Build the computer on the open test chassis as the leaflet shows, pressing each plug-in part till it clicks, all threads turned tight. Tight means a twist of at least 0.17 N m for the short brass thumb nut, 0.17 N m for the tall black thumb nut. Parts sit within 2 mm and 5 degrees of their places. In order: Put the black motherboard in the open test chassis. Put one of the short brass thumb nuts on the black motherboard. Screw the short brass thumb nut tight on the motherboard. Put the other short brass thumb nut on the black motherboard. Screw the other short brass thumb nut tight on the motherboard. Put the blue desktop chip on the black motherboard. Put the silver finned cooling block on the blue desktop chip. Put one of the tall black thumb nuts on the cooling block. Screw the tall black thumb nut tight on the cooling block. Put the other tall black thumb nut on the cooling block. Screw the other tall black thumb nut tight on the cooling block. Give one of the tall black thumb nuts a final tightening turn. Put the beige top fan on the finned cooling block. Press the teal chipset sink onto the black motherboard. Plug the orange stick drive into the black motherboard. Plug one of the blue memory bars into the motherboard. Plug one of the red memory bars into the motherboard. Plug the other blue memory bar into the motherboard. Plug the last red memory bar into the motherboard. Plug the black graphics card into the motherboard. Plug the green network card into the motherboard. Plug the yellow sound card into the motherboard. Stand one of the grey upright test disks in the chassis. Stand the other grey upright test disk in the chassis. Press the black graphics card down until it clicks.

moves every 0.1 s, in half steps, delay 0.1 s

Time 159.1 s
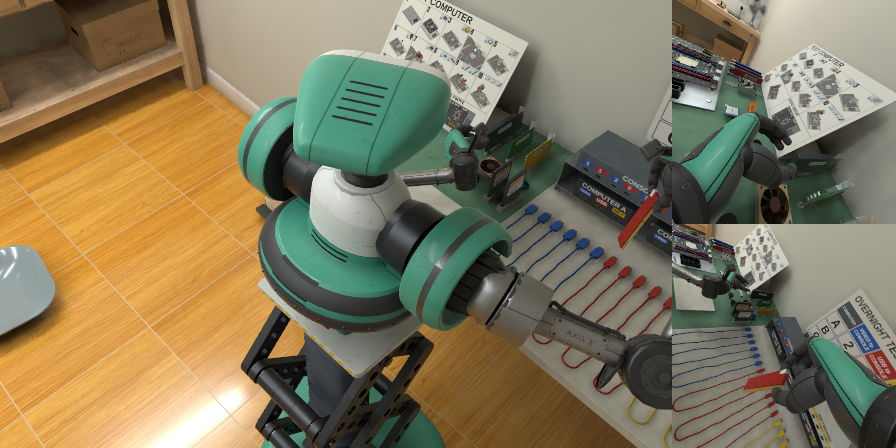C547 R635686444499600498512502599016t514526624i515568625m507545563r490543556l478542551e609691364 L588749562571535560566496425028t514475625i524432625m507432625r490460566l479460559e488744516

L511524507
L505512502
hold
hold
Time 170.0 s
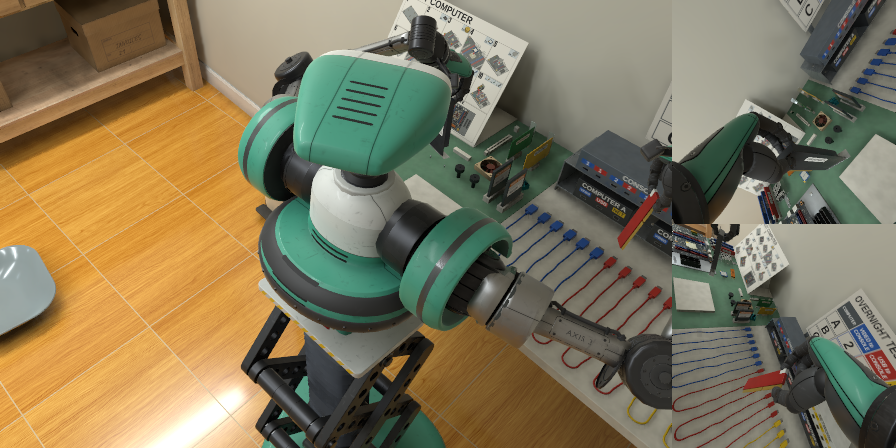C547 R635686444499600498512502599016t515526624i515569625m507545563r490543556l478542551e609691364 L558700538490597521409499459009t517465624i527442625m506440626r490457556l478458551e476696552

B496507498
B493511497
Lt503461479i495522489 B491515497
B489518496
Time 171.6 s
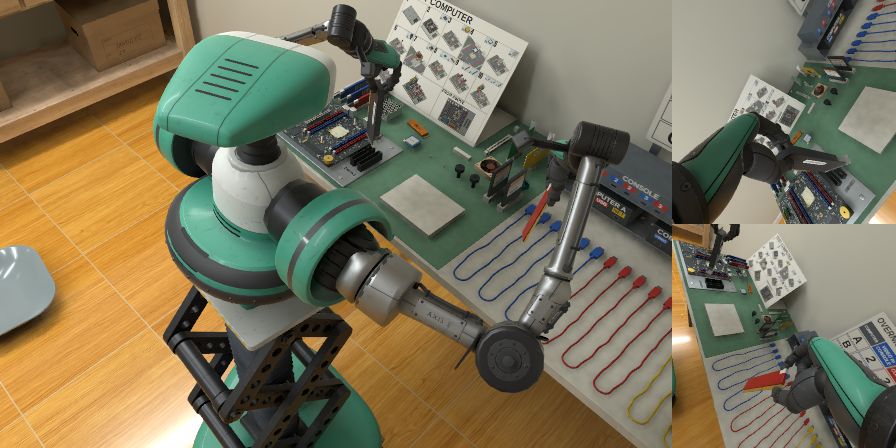C547 R584686450499600498520502598016t514526624i515569625m507545563r490543556l478542551e549691372 L516700549492597522406499467009t513465624i524442625m506439626r490457556l478458551e433696571

Lt507462480m501521489 B471551487
B469552487
Lm502521488 B469552486
B469553486
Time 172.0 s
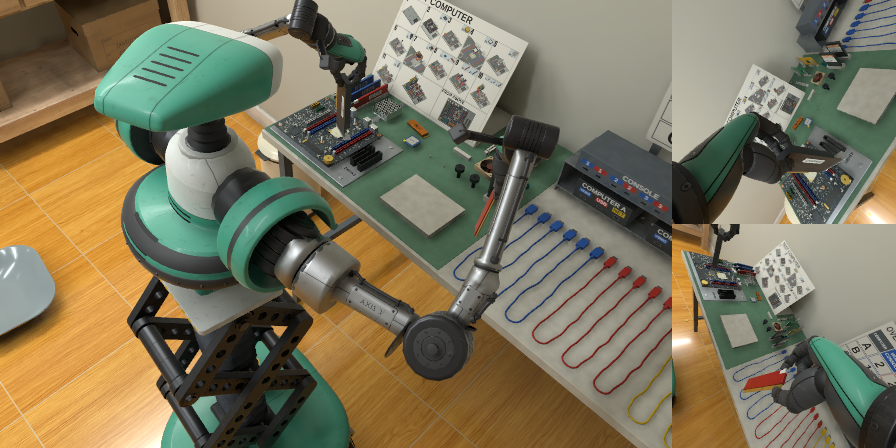C547 R559686454499600498524502597016t514526624i515569625m507545563r490543556l478542551e523691377 L494700556493597522404499471009t515466624i523442625m503442625r490457556l478458551e415696581

Lt504461479m502518490 B470553486
Lt502461479m499514493 B470553486
Lm498513494 B470552486
B470551487
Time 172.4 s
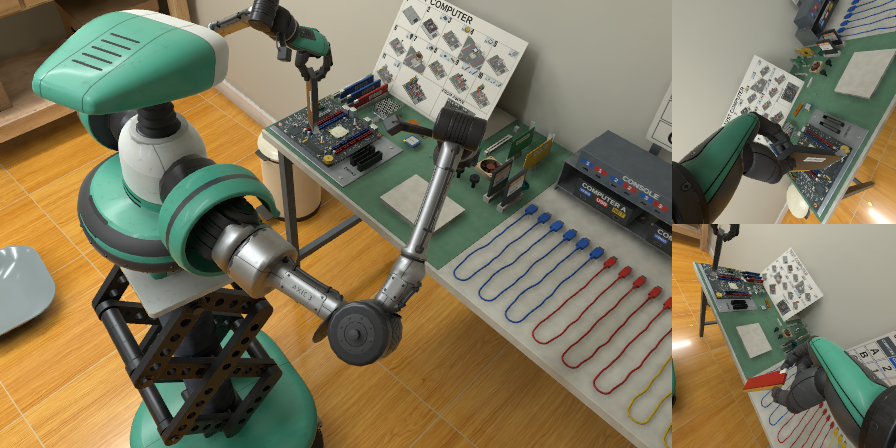C547 R538686458499600498528502596016t514526624i515569625m507545563r490543556l478542551e497691384 L478700563493597523403500474009t516466624i524442625m508441625r490457556l478458551e397696592

Lt504461479m497516492 B470550487
B471549487
Lt507462480m497519490 B472547487
Lm499521489 B474545488
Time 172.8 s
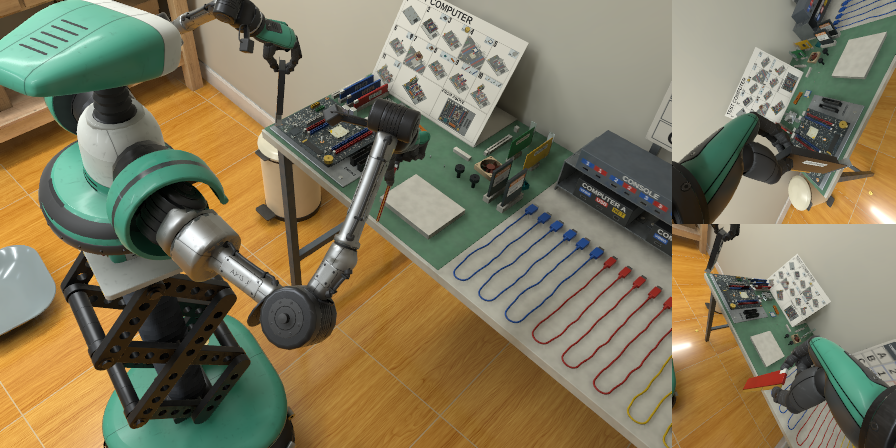C547 R516685464499600498531502595016t514526624i515569625m507545563r490543556l478542551e472691390 L459700570494597523402500478009t512465624i524442625m506439626r490457556l478458551e380696602

B475543489
Lm501522488 B476541489
Lm504521488 B478539490
Lm503519489 B479536491
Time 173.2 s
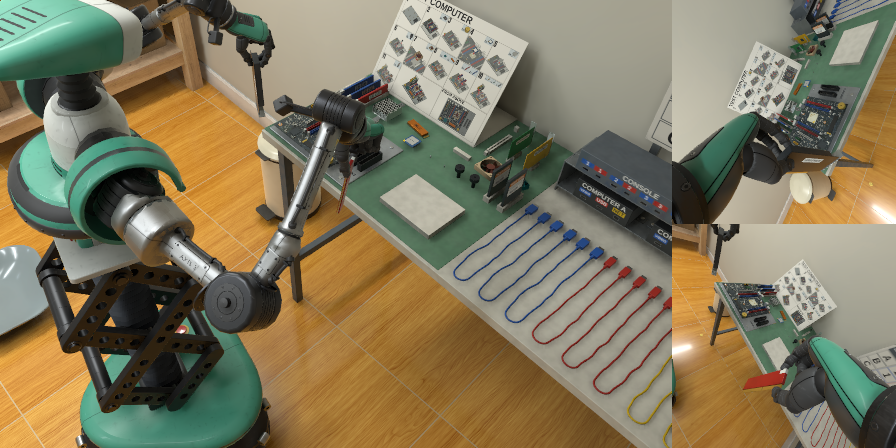C547 R497686469499600498534502594016t514526624i515569625m507545563r490543556l478542551e452691397 L444700577495597523402500481009t515466624i523442625m504442625r490457556l478458551e367696611

Lm499516492 B481532492
Lm498514493 B483529492
B485526493
Lm500517491 B486523494
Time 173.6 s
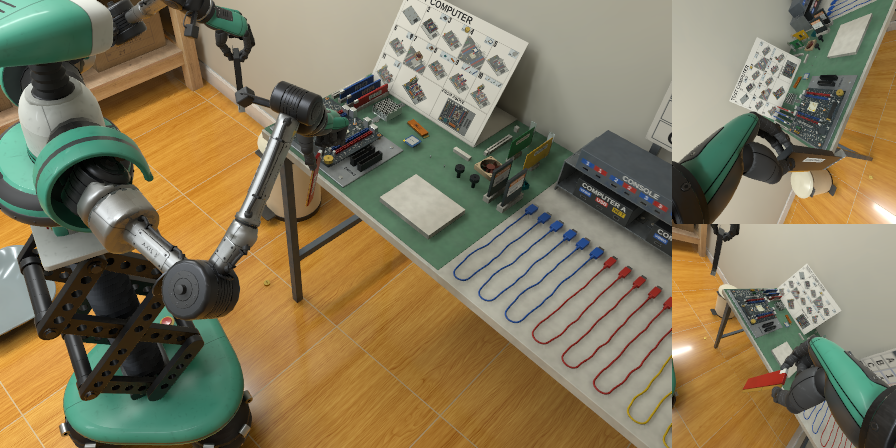C547 R484685473499600498537502593016t514526624i515569625m507545563r490543556l478542551e437691402 L433700583496597523401500483009t515466624i524442625m506441625r490457556l478458551e357696619

B488519495
B491516496
B493512497
B495508498
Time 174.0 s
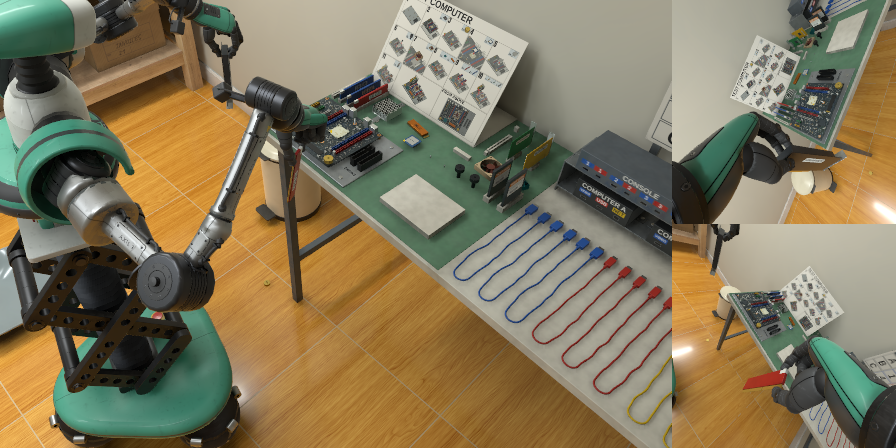C547 R475685476499600498538502592016t514526624i515569625m507545563r490543556l478542551e429691405 L426700587496597523401500485009t515466624i524442625m505441625r490457556l478458551e351696623

hold
hold
hold
hold
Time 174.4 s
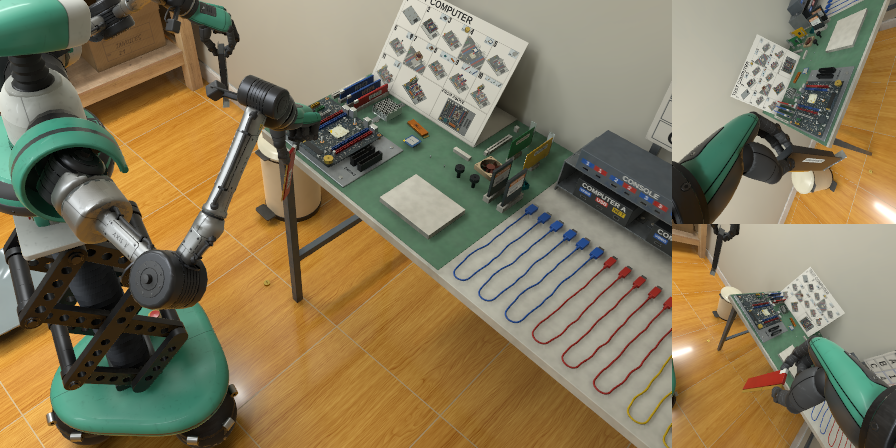C547 R474686476499600498538502592016t514526624i515569625m507545563r490543556l478542551e428691406 L426700587496597523401500485009t515466624i524442625m505441625r490457556l478458551e351696623

hold
R498500501 L496500501
R497510499 L494504507
R497522497 L490510512e472494511
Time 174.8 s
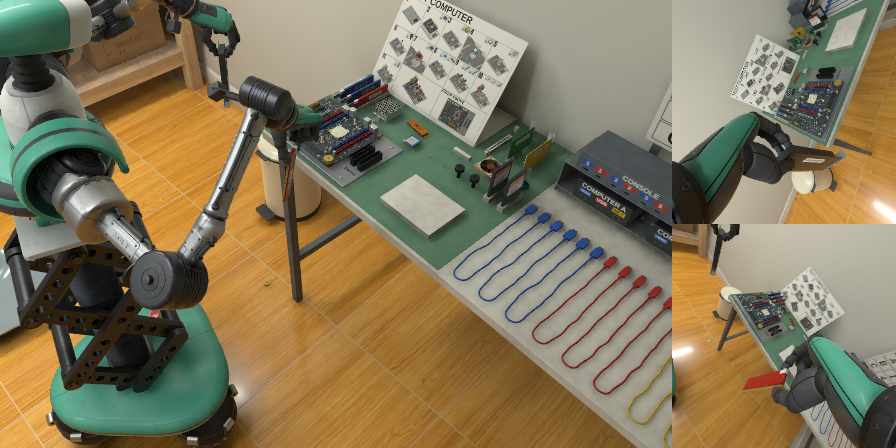C547 R474686477498600498538502592016t514526624i515569625m507545563r490543556l478542551e427691405 L425701587496597523401500485009t515466624i524442625m505441625r490457556l478458551e350696623

R494536496500498500500 L484518521500502500500e451488518
R491544499500496500500e455472461 L478524527e442492517
R489556500e474520482 L472532534500502500500
R488574496499496498500e487586505 L463542548500502500500t504461479
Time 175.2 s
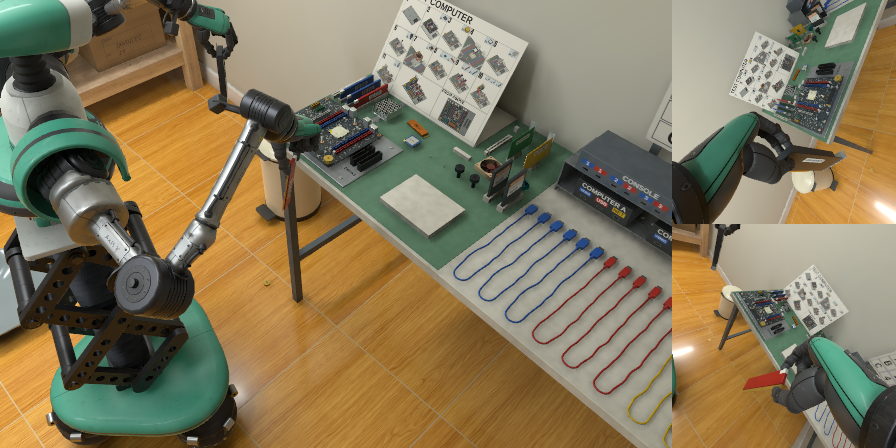C547 R473694476498600498537503593016t514526624i515569625m507545563r490543556l478542551e421690399 L422705591496597523401499486009t515466624i524442625m505441625r490457556l478458551e339695626

R489600489 L456554559500504500500
R489608487500498500500 L452560565502504499500
R485608489500496500500 L450560566502504499500
R483608489 L447560565501504502500
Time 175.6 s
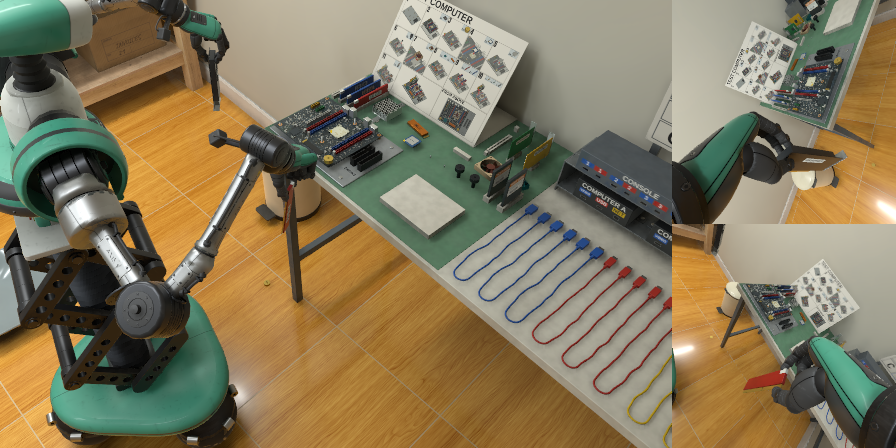C547 R470716474499600499534501594016t514526624i515569625m507545563r490543556l478542551e415714403 L412718605497597523401500489009t514466624i524442625m505441625r490457556l478458551e315693627

R484608491500496500500 L449562564501504502500
R484606491498496501500 L452566561502504499500
R484606491498496501500 L454574554502506499500
R480606493500496500500 L457580546500506500500
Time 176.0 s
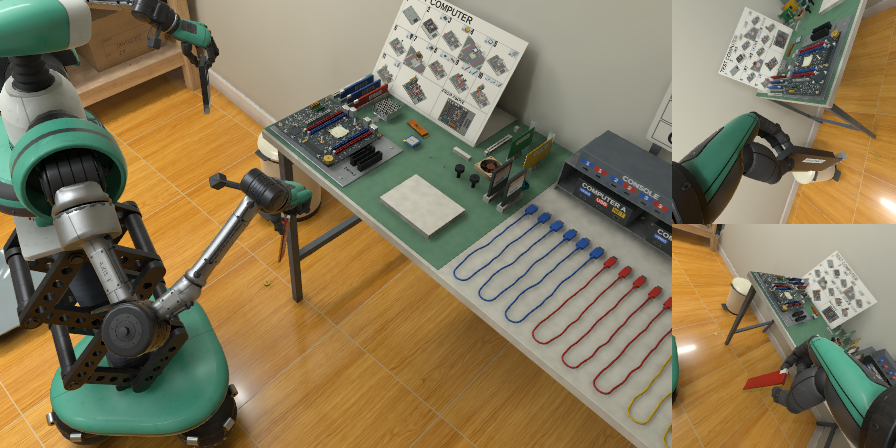C547 R467739472499600499532501595016t514526624i515569625m507545563r490543556l478542551e403727404 L402732618498597524400500492009t514466624i524442625m505441625r490457556l478458551e296682623

R478606491 L461586538500506500500
R476606492500498500500 L468590527500506500500
R474604493 L472594517
R470604494 L477598507500504500500
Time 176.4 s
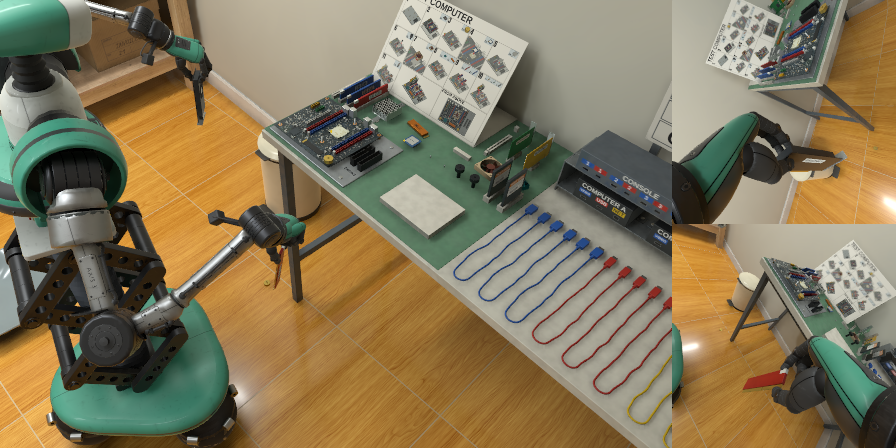C547 R462758471499600500530501595016t514526624i515569625m507545563r490543556l478542551e389734406 L396748623498597524400499495009t514466624i524442625m505441625r490457556l478458551e292678620

R467602493499498498500 L482600496502506499500
R466602494 L483600489502506499500
R466602494 L485600484500504500500
R466602494 L485600482500504500500
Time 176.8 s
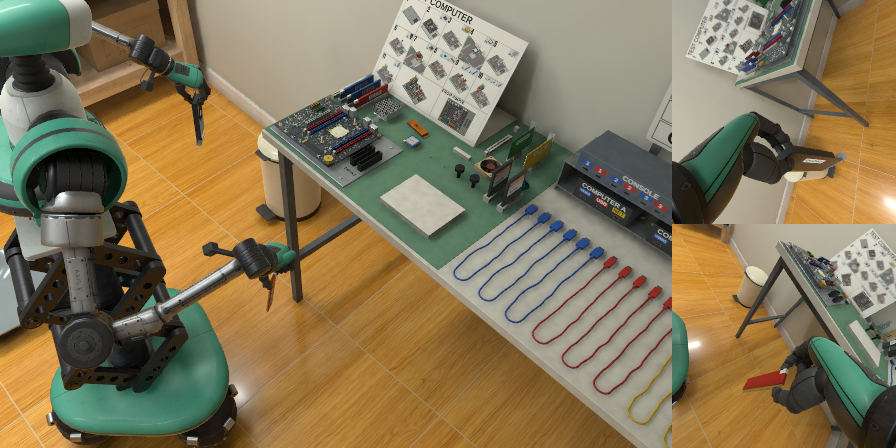C547 R456779470500600500529500596016t514526624i515569625m507545563r490543556l478542551e377737408 L392769623499597524400499498009t514466624i524442625m505441625r490457556l478458551e294684622

R466602494 L485600478
R465602492 L484598474500502500500
R463602493 L485596471500502500500
R463600493 L485594467
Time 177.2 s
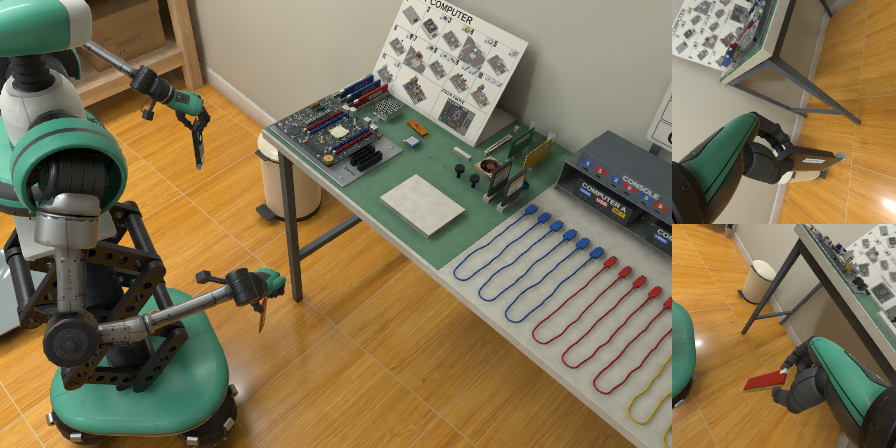C547 R449800469500600500529500596016t514526624i515569625m507545563r490543556l478542551e370739410 L389790618499597524400499500009t514466624i524442625m505441625r490457556l478458551e298695623

R464600494 L485594465
R464600494 L486592463
R466598494500500500500 L485592461
R468588495 L484592459
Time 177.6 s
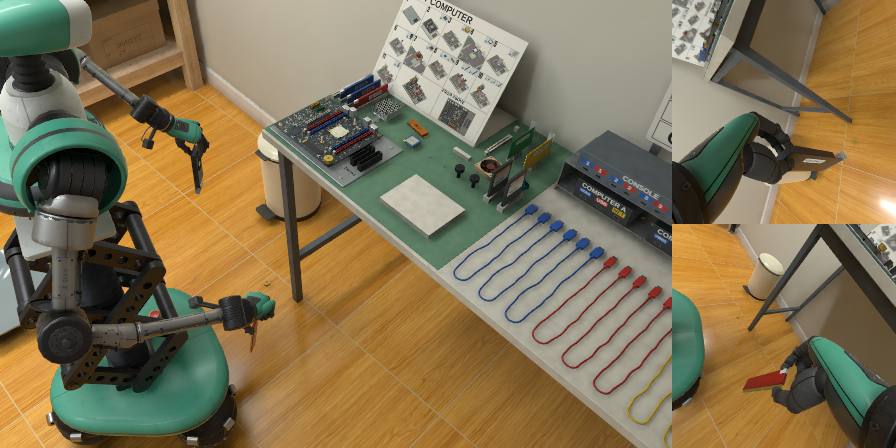C547 R440824468500600500529500596016t514526624i515569625m507545563r490543556l478542551e366742415 L386812610499597524400499501009t514466624i524442625m505441625r490457556l478458551e302708620

R474574495 L483592461e516568475
R482552496 L485592461
R489532498 L486588463
R496514500 L485580465
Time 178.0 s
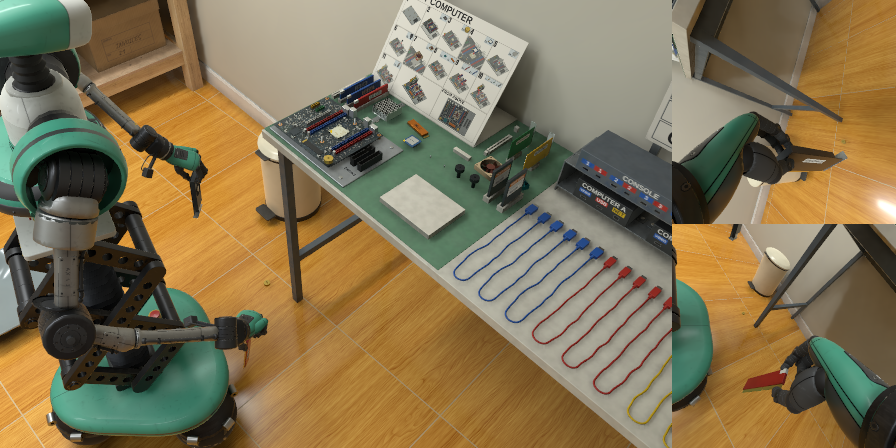C547 R436835467500600500529500596016t514526624i515569625m507545563r490543556l478542551e366744418 L383829603500597524400499501009t514466624i524442625m505441625r490457556l478458551e304723614

L488564473
L492544479
L495526487
L498512494
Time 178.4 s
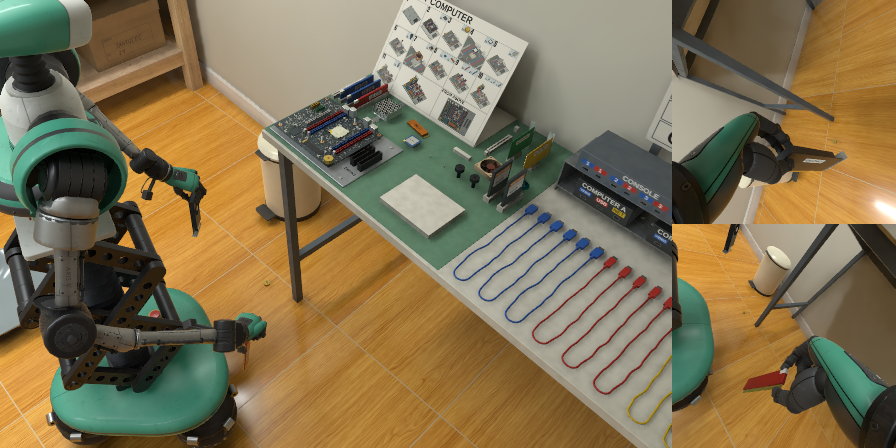C547 R436837467500600500529500596016t514526624i515569625m507545563r490543556l478542551e366744418 L381842598500597524400500501009t514466624i524442625m505441625r490457556l478458551e305731608

hold
hold
hold
B503501500
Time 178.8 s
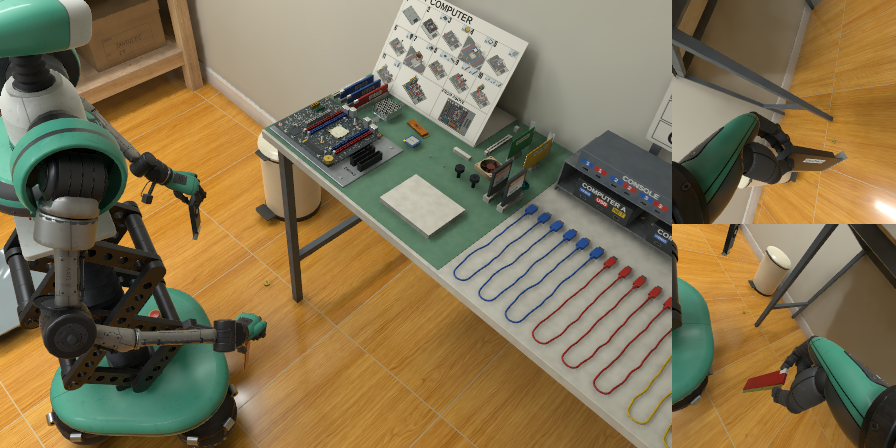C547 R436837467500600500529500596016t514526624i515569625m507545563r490543556l478542551e366744418 L381843597500597524400500501009t514466624i524442625m505441625r490457556l478458551e305731608

B512505501
B523509501
B533513502
B538514502
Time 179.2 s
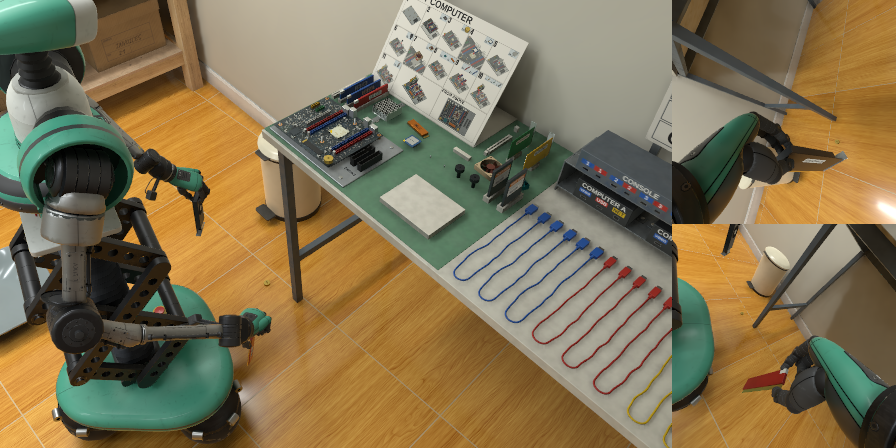C547 R442836474500600500529500596016t514526624i515569625m507545563r490543556l478542551e372744425 L386842604500597524400500500009t514466624i524442625m505441625r490457556l478458551e311731614

B539515502
B534513502
R497498497500500500500 Lt503461479 B527510502
L497496497 B516506501
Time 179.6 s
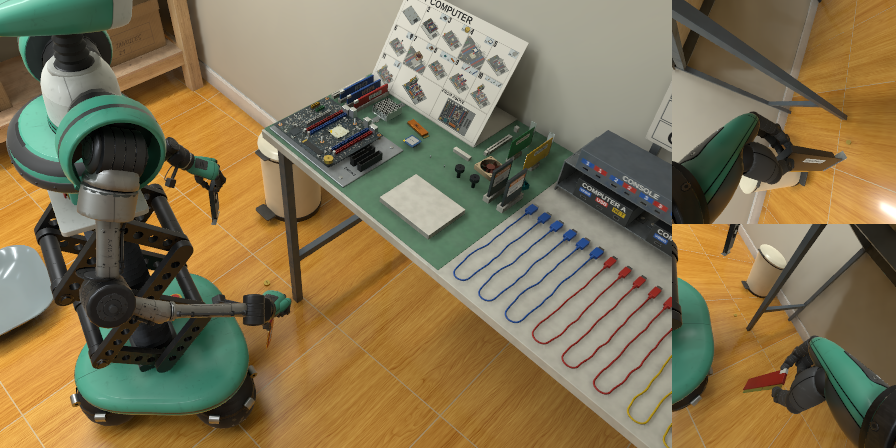C547 R452837486499600499529501596016t514526624i515569625m507545563r490543556l478542551e382744436 L396843616499597524400499500009t514466624i524442625m505441625r490457556l478458551e320731625

hold
hold
hold
hold
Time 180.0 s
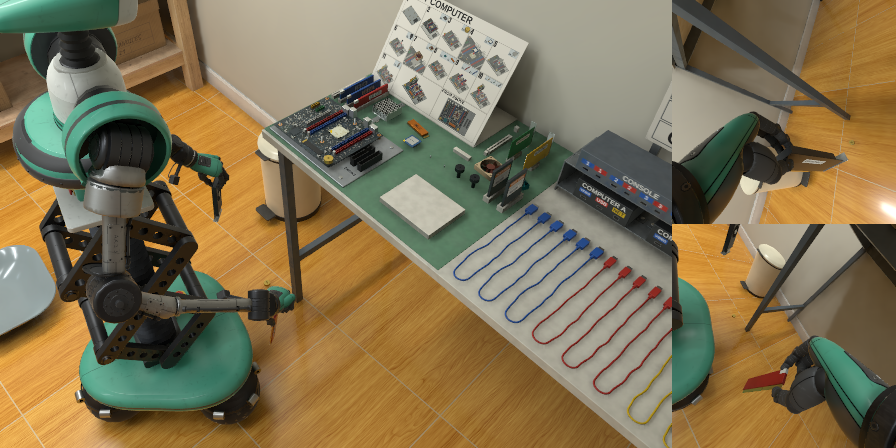C547 R453836487500600500529501596016t514526624i515569625m507545563r490543556l478542551e383744438 L396842617500597524400500500009t513466624i524443625m505440625r490457556l478458551e321731627

hold
hold
R500504500 L499504498
R497514499e506508493 L497512499e491518493
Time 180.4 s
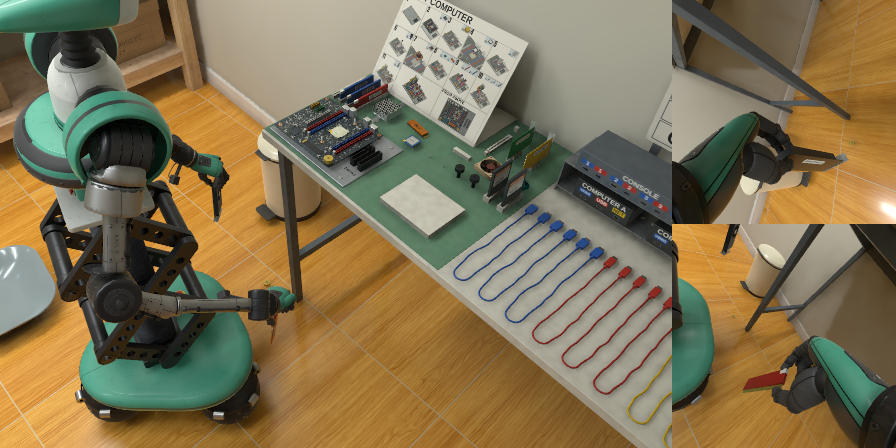C547 R453837487500600499529501596016t514526624i515569625m507545563r490543556l478542551e383744438 L397843617500597524400500500009t513466624i524443625m505440625r490457556l478458551e321731626

R497524499e508516488 L497524499e486532490
R497534499e508526486 L497534499t506461479m500519490e485542493
R502538499e509532490 L500538500e489546493
R500548500e512538493 L497548499501500502500e490552491
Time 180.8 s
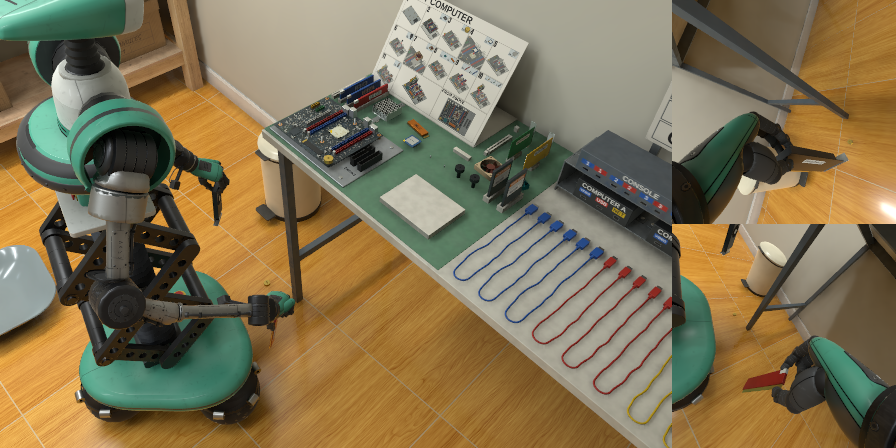C547 R452844487499600499529501596016t514526624i515569625m507545563r490543556l478542551e385749436 L396850617499597524400500500009t513466624i524443625m504440625r490457556l478458551e319739624

R500556500500500500500e514540497 L497556499e492558486
R497552499e511540496 L497552499e494554489
R500546500e509538496 L499546498e493550494
R500542500500500500500e507538495 L500542500500500500500e495546498
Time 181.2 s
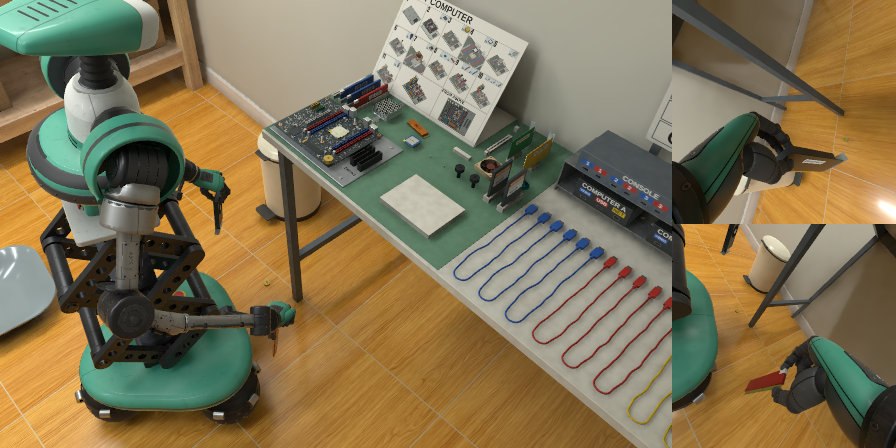C547 R452855487499600499529501596016t514526624i515569625m507545563r490543556l478542551e387757435 L396861617499597524400499500009t513466624i524443625m504441625r490457556l478458551e318751622

R500544500e507538497 L497544499e495546498
R499542498e507536495 L498540501e496544500
R499542498e507536495 L500542500e495546498
R500542500e507536495 L500542500e496546500
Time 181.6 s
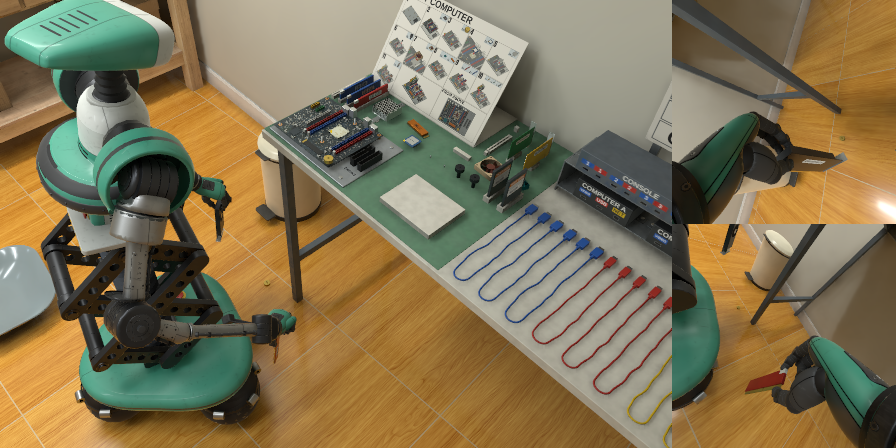C547 R452864486499600499529501596016t514526624i515569625m507545563r490543556l478542551e389765434 L396870617499597524400499500009t513466624i524443625m504440625r490457556l478458551e317760622

R500544500e507538497 L500544500e497546499
R500542500498500501500e507538497 L498542501500500500500e496544500
R500540500e507536495 L499540498e496544500
R500542500e507536495 L499542498e496546500
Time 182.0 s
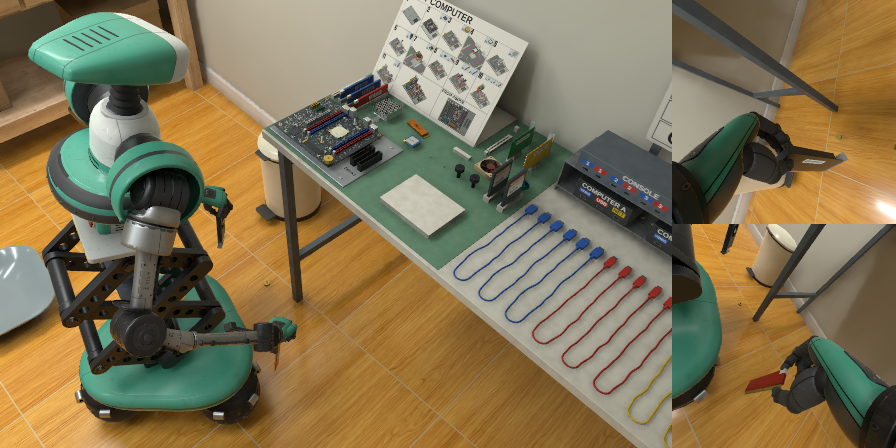C547 R452873486498600498529502596016t514526624i515569625m507545563r490543556l478542551e390773433 L395879616499597524400499500009t513466624i524443625m504440625r490457556l478458551e316770621

R499546498e509538496 L500544500e497548497
R498544501e507538497 L500542500e497546499
R498542501e507536497 L500542500e497544499
R500538500e507534495 L500538500e496542500
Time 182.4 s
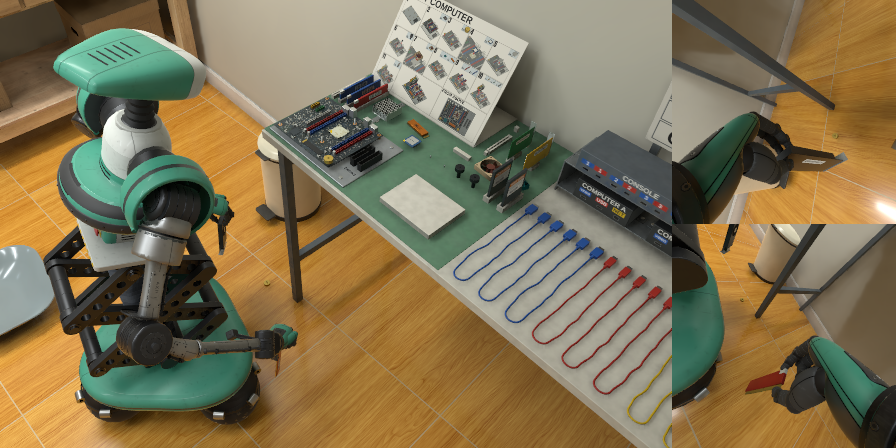C547 R452882486498600498529502596016t514526624i515569625m507545563r490543556l478542551e392780432 L395888616499597524400499500009t513466624i524443625m504441625r490457556l478458551e315779621

R500542500e509536496 L500542500e497546497
R500542500e509536496 L500542500e497544497
R501540502e509534496 L500540500e497544497
R503540501e509534496 L501538502e496544495
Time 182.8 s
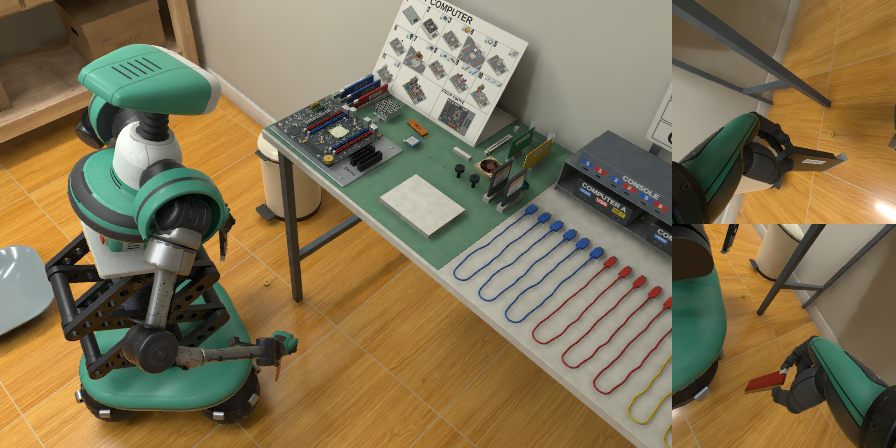C547 R452891486498600498529502596016t514526624i515569625m507545563r490543556l478542551e394788432 L396897617499597524400499500009t513466624i524443625m504441625r490457556l478458551e315788621

R502540499e509534496 L500538500e494544496
R502540499502500499500e511534496 L502540499e495546493
R501538502e511532496 L502538499e495544491
R503532503e511528494 L503530501e493540492
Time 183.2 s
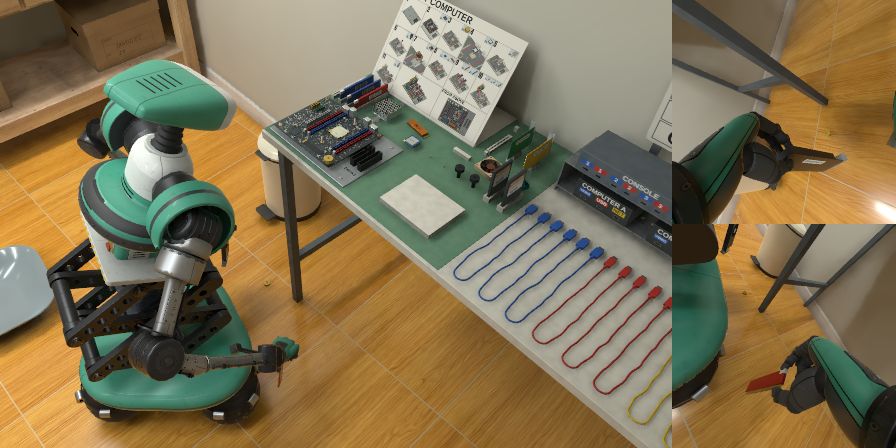C547 R452899486499600499529502596016t514526624i515569625m507545563r490543556l478542551e396795431 L396905617499597524400499500009t513466624i524443625m504440625r490457556l478458551e314797619

R503522503e509522495 L503520501e491532493
R503512501e507512495 L503512503502500499500e491522486
R503504501501498497500t503518495e505502496 Le494510483
hold
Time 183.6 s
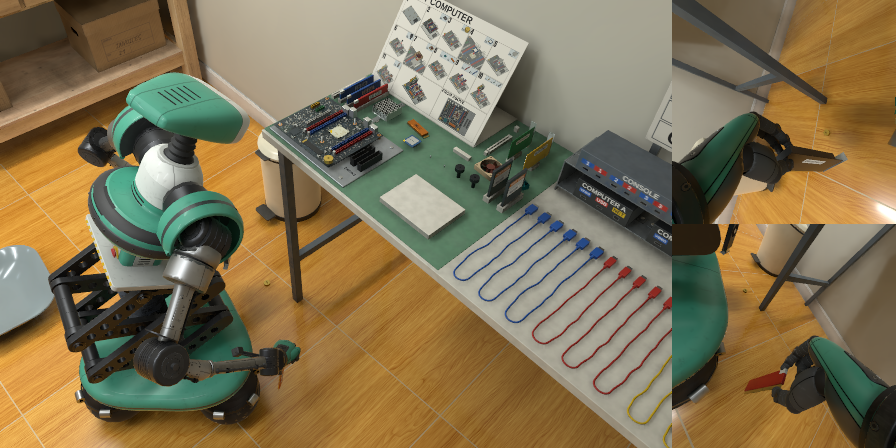C547 R453902487499600499529501596016t515526624i515569625m507545563r490543556l478542551e397797430 L397908617499597524400499500009t513466624i524443625m504440625r490457556l478458551e312802618

hold
L499502498
hold
B501500500
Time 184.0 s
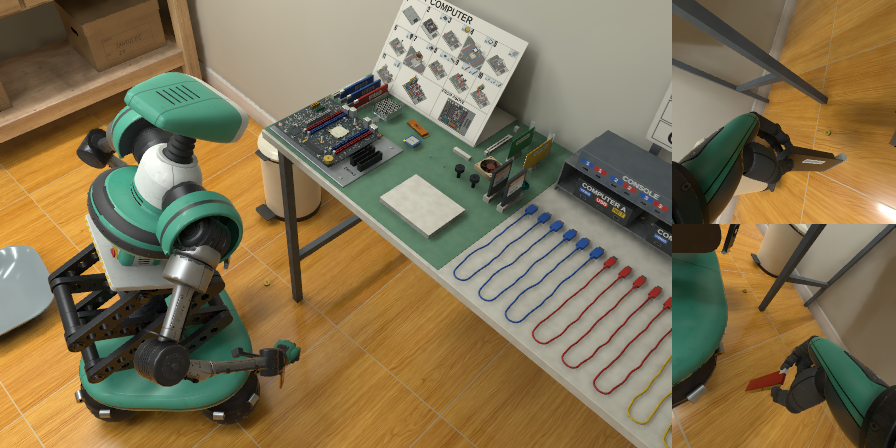C547 R453902487500600499528501596016t516526624i515568625m507545563r490543556l478542551e398797430 L397908617499597524400499500009t513466624i524443625m504440625r490457556l478458551e312802617

B507498500
R500500500 B518496501
B527494501
Rt500518495 B531494501
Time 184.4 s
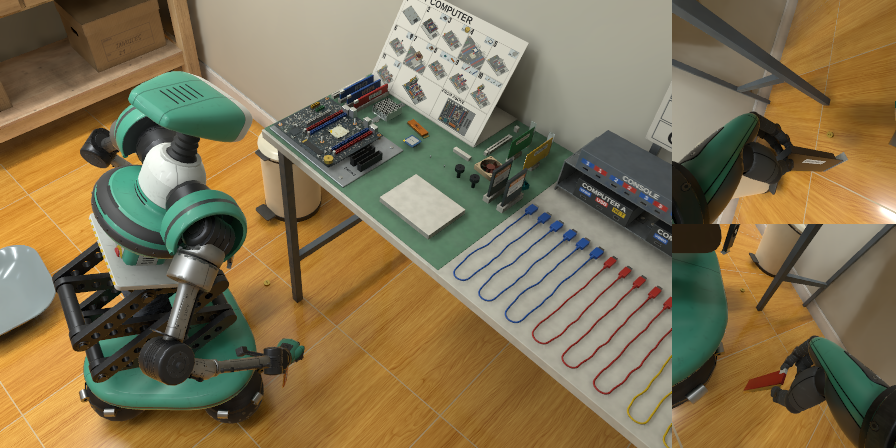C547 R461902489500600499528501596016t516526624i515568625m507545563r490543556l478542551e404797432 L404908619499597524400499499009t513466624i524443625m504440625r490457556l478458551e318802619

B527494501
B517496501
hold
L497498499499500498500
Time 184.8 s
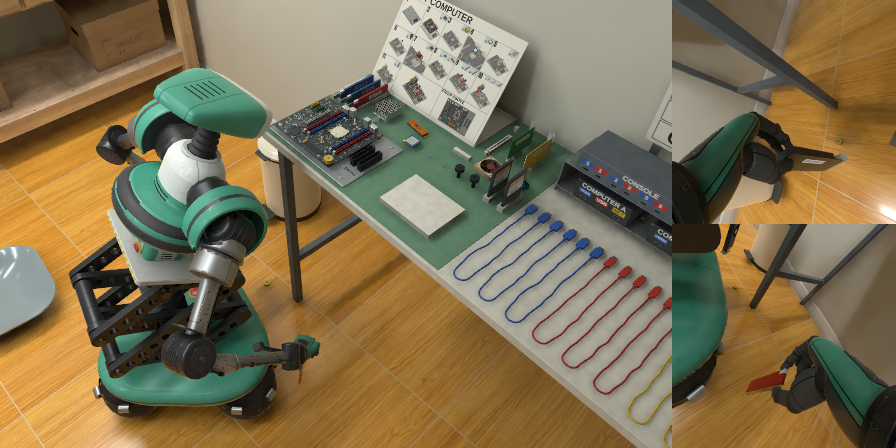C547 R467902491500600499528501596016t514526624i515568625m507545563r490543556l478542551e412797434 L410908621499597524400499499009t513466624i524443625m504441625r490457556l478458551e326802621

hold
hold
hold
L500498500
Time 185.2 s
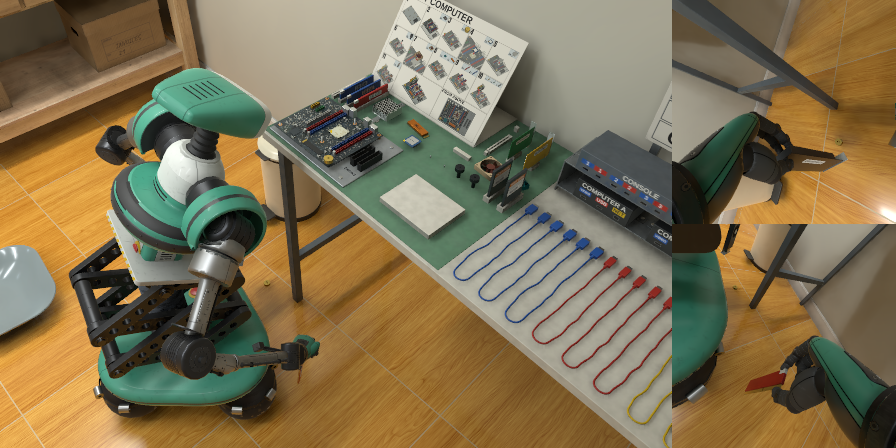C547 R467902491500600499528501596016t514526624i515568625m507545563r490543556l478542551e412797434 L410908621500597524400500499009t513466624i524443625m504440625r490457556l478458551e325802620

hold
hold
L506502498t507461479m501520489
L512508498502498499500
L520518497
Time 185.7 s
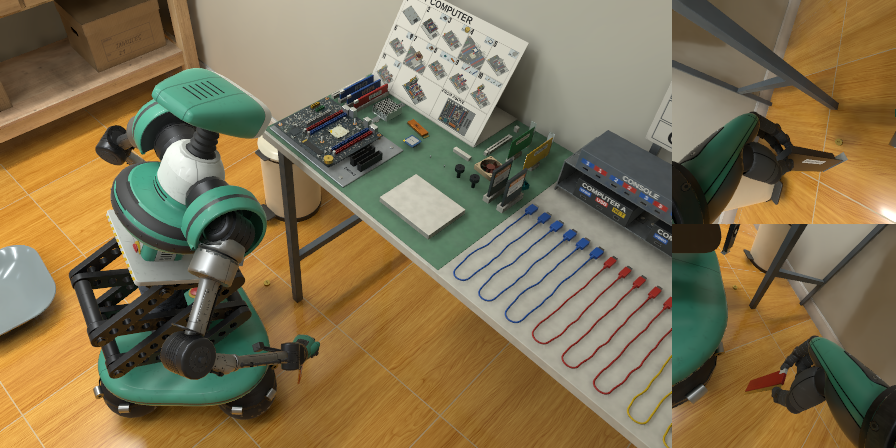C547 R467902491500600499528501596016t514526624i515568625m507545563r490543556l478542551e412797434 L411908621500597524400500499009t513466624i524443625m505441625r490457556l478458551e326804620

L528526494501496497500m500518491
L540534492503494497500
L545540489503494497500
L550540490505494496500t506460479m496515493
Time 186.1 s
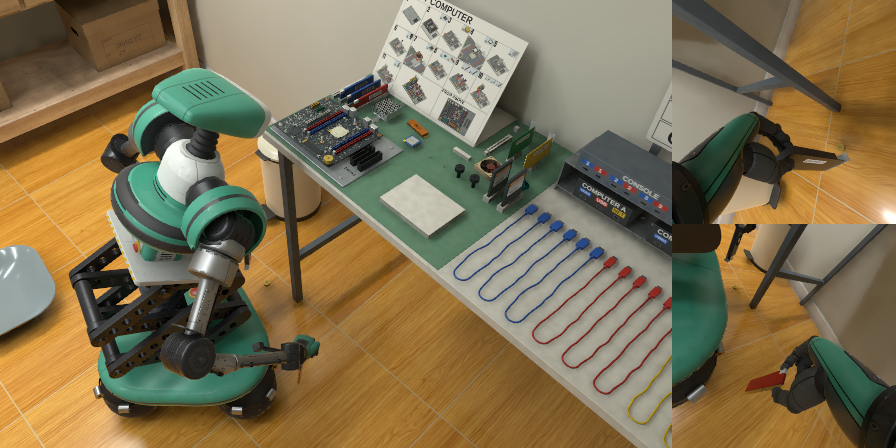C547 R467902491500600499528501596016t514526624i515568625m507545563r490543556l478542551e412797434 L419916620501597526400502495009t514466624i524443624m510441625r490457556l478458551e331813613

L550542490503494497500
L547542489503494497500
L546540491503494497500t507461479m497517492
L535540491503494497500
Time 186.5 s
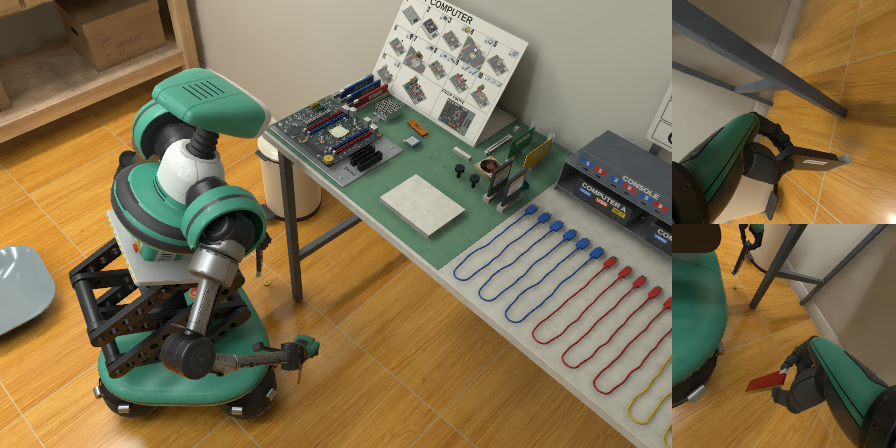C547 R467902491500600499528501596016t514526624i515568625m507545563r490543556l478542551e412797434 L429925618502596529400504491009t513466624i524443624m509440626r490457556l478458551e340823604

L526540495503496497500
L513540495
L507534497
L502526499
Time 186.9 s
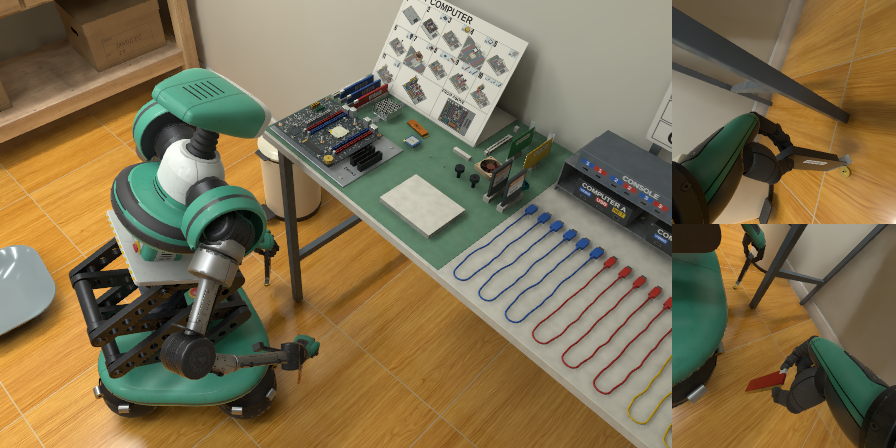C547 R467902491500600499528501596016t514526624i515568625m507545563r490543556l478542551e412797434 L433933617503595530401506490009t514466624i524443624m510440626r490457556l478458551e348828596

L497518499t508460479i496519491
hold
L499502498t509460478i494520490m495517491
Li491520489m495518490
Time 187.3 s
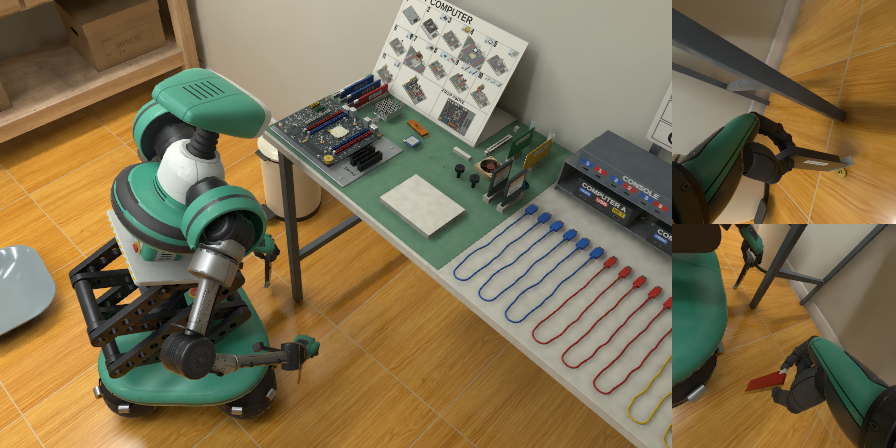C547 R467902491500600499528501596016t514526624i515568625m507545563r490543556l478542551e412797434 L433935617503595530401506489009t514466624i528445624m510439626r490457556l478458551e350829593

hold
Li494520490m497519490
Li495519491m496517492
Lt509460478i497518491m496517491
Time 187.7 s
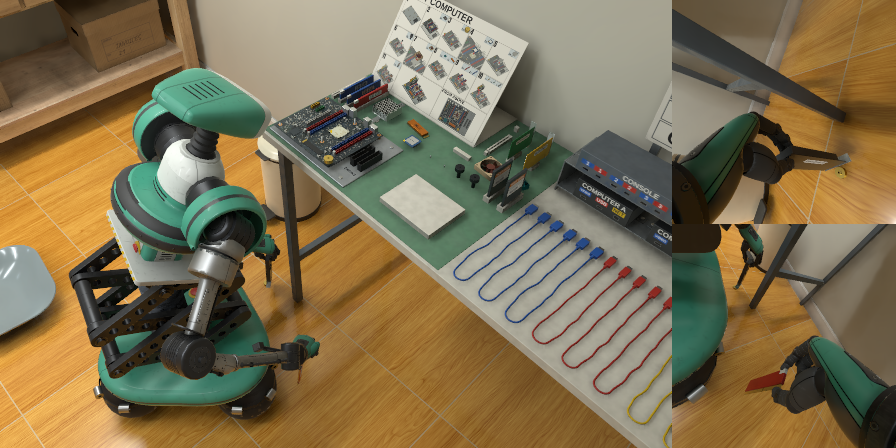C547 R467902491500600499528501596016t514526624i515568625m507545563r490543556l478542551e412797434 L433935617503595530401506489009t515466624i520442625m507441625r490457556l478458551e350829593

Li502518493
Lt505463481i503516494m500514493
Rt503518495 L501500504500498500500t500469485i502518494m502512494
L505504507t498472487i499519493m501511495e508504505
